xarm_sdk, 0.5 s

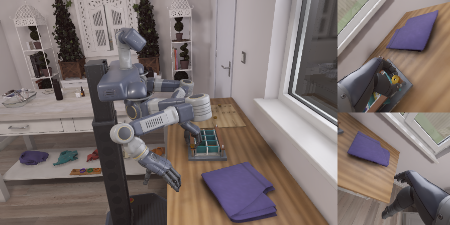R 140 -527 202, 0 0 -100, 96 -27 0, 96, tips 15 -12 123, 21 106 124, 4 106 125, -13 107 122, -28 104 102. L 343 -132 96, 0 0 -100, -89 45 0, 19, tips 15 -28 124, 24 -63 125, 6 -62 125, -10 -43 56, -22 -42 51. Base. Camera 113 -1178 755, 10 91 -40, 99 -13 -5
right.set_servo_cartesian([139.8, -526.8, 201.7, 180.0, -0.1, 74.5])
right.set_gripper_position(850)
right.move_thumb(15.0, -12.1, 123.1)
right.move_index(21.1, 105.7, 124.2)
right.move_middle(4.0, 106.3, 125.3)
right.move_ring(-12.5, 106.7, 121.6)
right.move_little(-28.1, 104.4, 102.2)
left.set_servo_cartesian([342.8, -132.3, 95.6, -179.9, -0.1, -117.1])
left.set_gripper_position(173)
left.move_thumb(15.4, -27.8, 124.1)
left.move_index(24.0, -63.0, 125.4)
left.move_middle(5.9, -61.6, 125.4)
left.move_ring(-10.5, -43.1, 55.5)
left.move_little(-22.1, -42.1, 50.8)
base.move(0.0, 0.0, 0.0)

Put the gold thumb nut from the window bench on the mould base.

left.set_servo_cartesian([342.7, -132.2, 92.9, -178.5, 0.0, -125.0])
left.set_gripper_position(40)
left.move_thumb(15.9, -48.0, 118.2)
left.move_index(22.0, -51.2, 121.8)
left.move_middle(5.9, -52.2, 121.8)
left.move_ring(-10.5, -43.1, 56.5)
left.move_little(-21.7, -42.1, 50.7)
base.move(0.0, 0.2, 0.0)
